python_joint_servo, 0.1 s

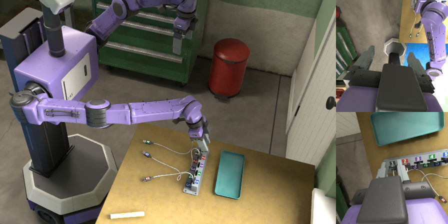R joints 101 -7 70 33 -56 -79 54, 713 19 76, 40 7 -91, 17 -99 0, 30. L joints 149 -3 18 33 62 -159 83, 521 155 424, 0 0 -100, 0 -100 0, 94. Torso joints 568. Camera 959 -1032 1407, -25 63 -73, 90 43 6
right.servo_j([1.763, -0.128, 1.222, 0.583, -0.976, -1.382, 0.935])
right.gripper.move(0.030)
left.servo_j([2.600, -0.058, 0.316, 0.567, 1.084, -2.771, 1.455])
left.gripper.move(0.094)
torso.move(0.568)

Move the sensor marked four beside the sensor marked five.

right.servo_j([1.753, -0.127, 1.212, 0.588, -0.983, -1.364, 0.934])
